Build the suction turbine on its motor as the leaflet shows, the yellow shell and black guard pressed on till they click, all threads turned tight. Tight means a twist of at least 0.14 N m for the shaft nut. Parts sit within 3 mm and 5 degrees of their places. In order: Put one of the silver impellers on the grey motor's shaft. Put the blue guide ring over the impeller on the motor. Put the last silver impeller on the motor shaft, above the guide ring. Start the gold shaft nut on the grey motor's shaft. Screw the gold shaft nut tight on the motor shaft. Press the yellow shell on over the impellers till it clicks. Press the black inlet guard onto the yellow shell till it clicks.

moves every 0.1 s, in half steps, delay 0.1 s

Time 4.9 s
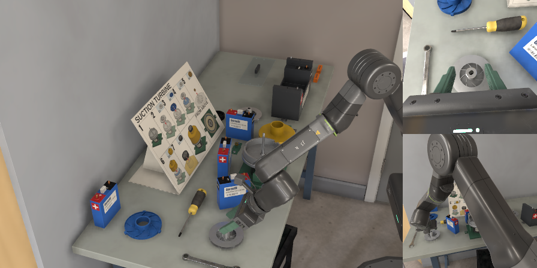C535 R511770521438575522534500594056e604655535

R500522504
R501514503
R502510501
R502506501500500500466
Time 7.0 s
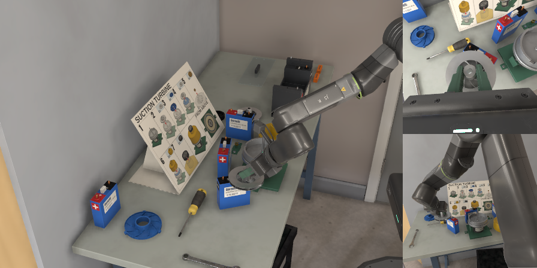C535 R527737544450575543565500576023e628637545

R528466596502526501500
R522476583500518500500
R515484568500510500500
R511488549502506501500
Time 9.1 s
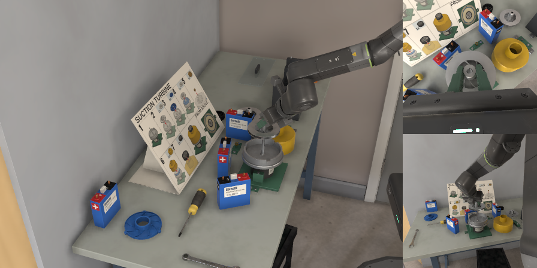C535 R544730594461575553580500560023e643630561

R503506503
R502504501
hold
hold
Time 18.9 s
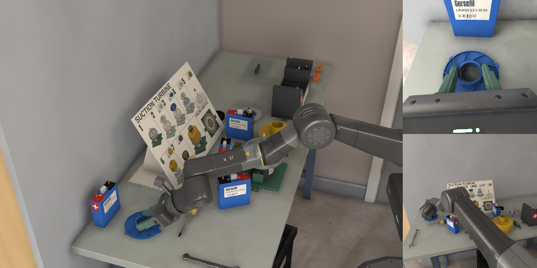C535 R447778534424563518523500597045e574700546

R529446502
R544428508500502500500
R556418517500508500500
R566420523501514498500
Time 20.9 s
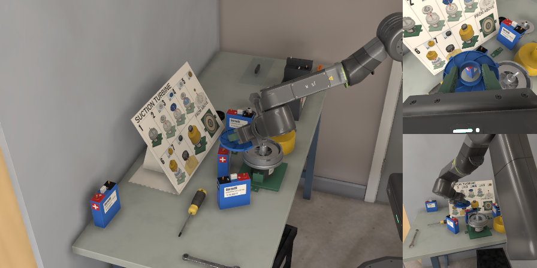C535 R523729578456563565583500556045e626637553

R580502560501516498500
R568510551501512498500
R545530534
R525550518
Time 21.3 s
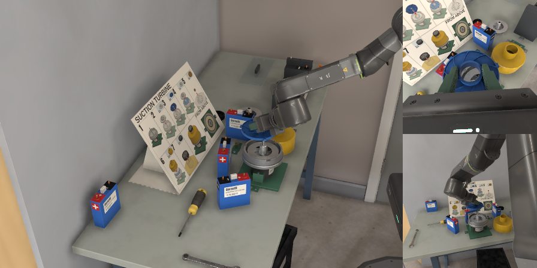C535 R542730592467563570590500543045e635633557

R511560506
R504556501
R501546498
R501532498
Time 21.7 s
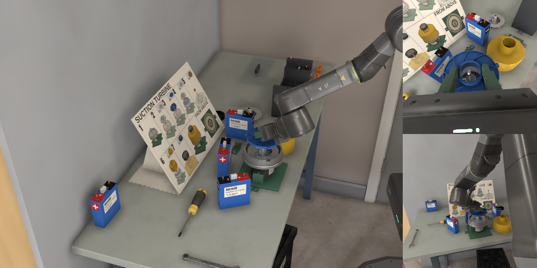C535 R545741595468563571591500542045e629636558

R503520499
R502512501
R502510501
R502508501
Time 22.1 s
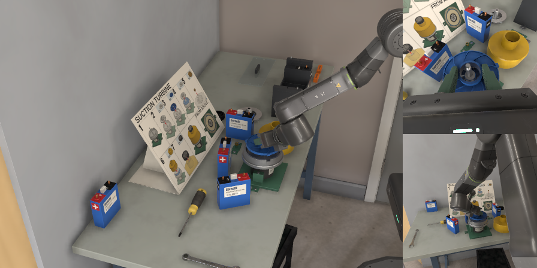C535 R545747595468563571591500542045e625638557

R503504499
hold
hold
hold
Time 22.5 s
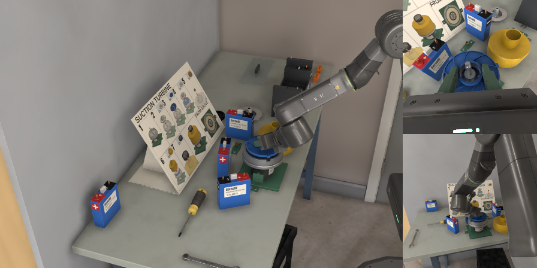C535 R545748595468563571591500542045e624638557

hold
R500502500
R501504498
R501506498
R503508499
R502508501
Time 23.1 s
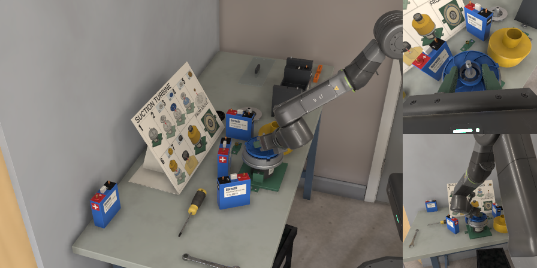C535 R545749594468563571591500542045e623639557

R502508501
R502508501
R502506501
R503502499
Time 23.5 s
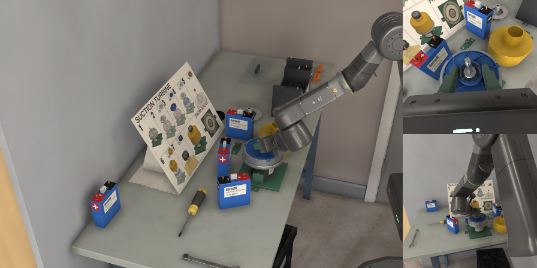C535 R545751595468563571591500542045e622640557

hold
hold
R502498501
hold
hold
hold
R503498499500500500522
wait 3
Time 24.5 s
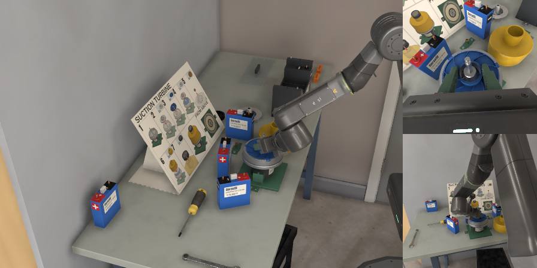C535 R545752595468563571591500542045e621640557

hold
hold
R502494501
R502484501
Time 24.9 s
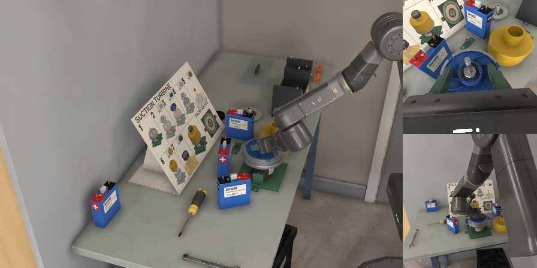C535 R545752595468563571591500542067e622640557

R502464507
R502436518
R502420535
R502424563496502499500
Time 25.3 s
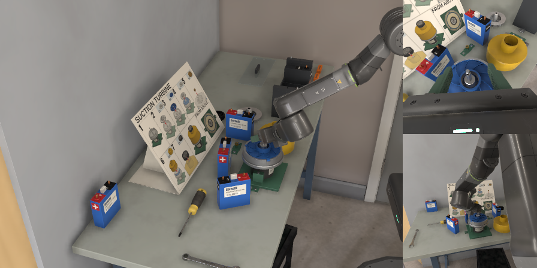C535 R545742597468563571591500542067e627637558

R501442584494502498497
R499466600494502498500
R499486604494504498495
R500504607493504497500
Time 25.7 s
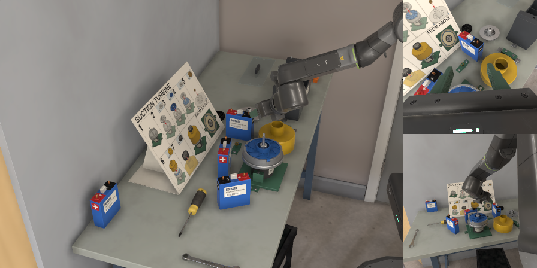C535 R545731616470566569591500540062e635633565

R500516607493502497500
R501524605493502497500
R500530603492504499500
R499536600492504499500
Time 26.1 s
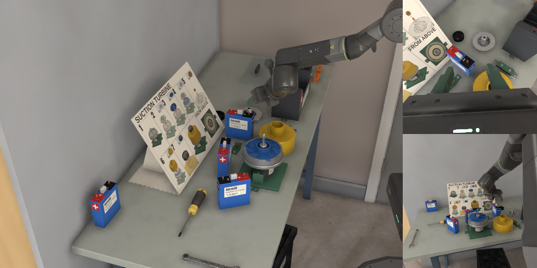C535 R544736639473571565592500538062e632636576

R500542598493504497497
R500546596493502497500
R500550592493502497500
R500554590493504497500
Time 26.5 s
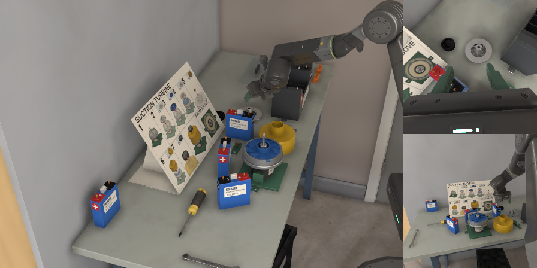C535 R544745661476576561593500536062e626644590

R497558587494504498500
R498562580496502499500
R497562570
R497554552500500500500
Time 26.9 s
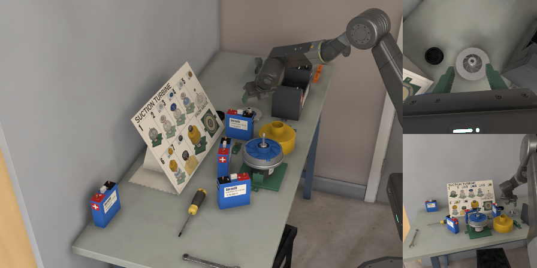C535 R543759680479579558594500534059e620655605

R498542533500500500500
R499528519
R499518508
hold
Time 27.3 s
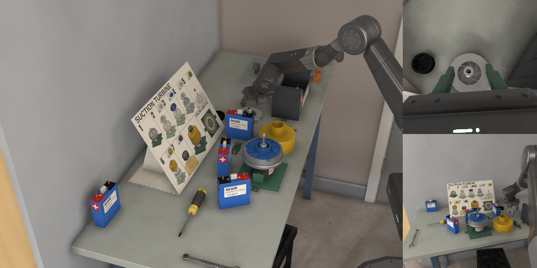C535 R542768687479579557594500534059e617663612

R501500498
hold
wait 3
R502496494
hold
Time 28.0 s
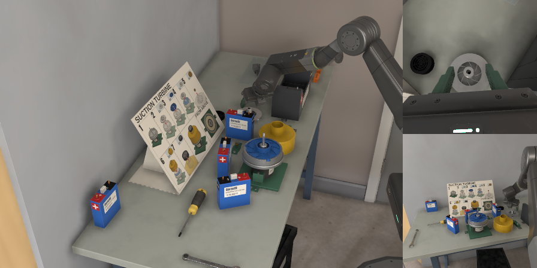C535 R542769687479579558594500534059e616664613

hold
hold
R500508500500500500495
R497516501500500500486
R497524501
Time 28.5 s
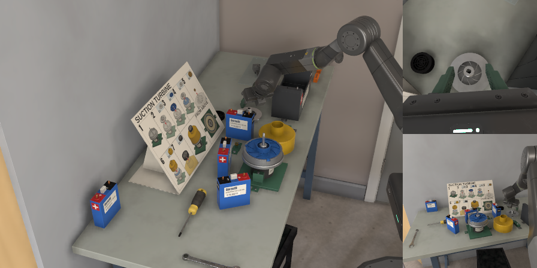C535 R542769687479579558594500534059e616664613

R497526501
R497526501
R497518501
R500510500
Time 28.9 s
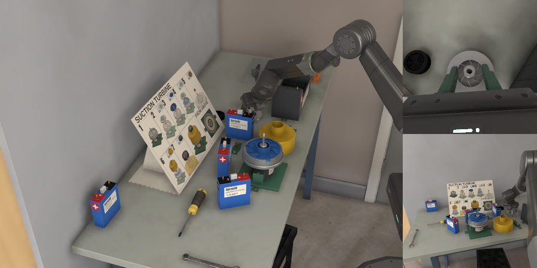C535 R541775687479579557594500534045e614668615

R500506500500500500467
R502504501
R503502499
hold
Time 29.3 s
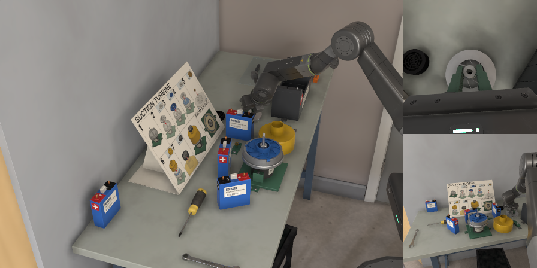C535 R541777688480579557594500534023e613669616

hold
R503488497
R501470496
R500438494505500504500
R500414487511498506500
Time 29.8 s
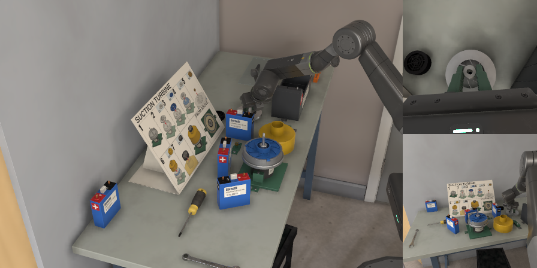C535 R541774688480579557594500534023e614668615

R501396479519492507500
R501392468527488508500
R500396455533480510500
R498400442534474511500
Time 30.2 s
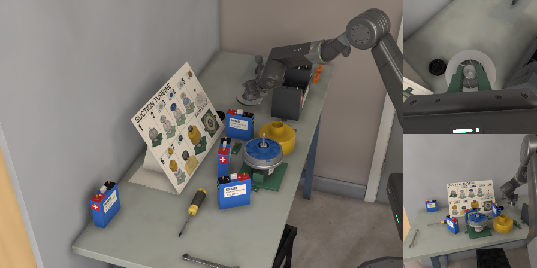C535 R540751682470567568591500541023e620655605

R499410429530468511500
R496420419526462512500
R496434413517454513500
R496450413508450514500
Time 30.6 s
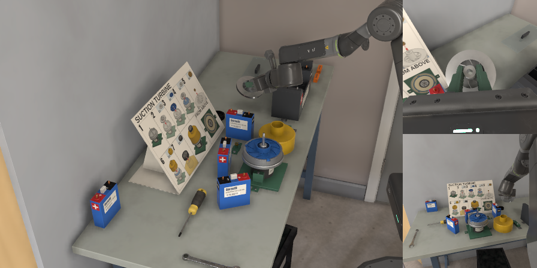C535 R540733667447549569578497563023e629642591

R500470436500460511500
R501488462498476506500
R500494477499482504500e506494489
R498490478497484503500e502494484
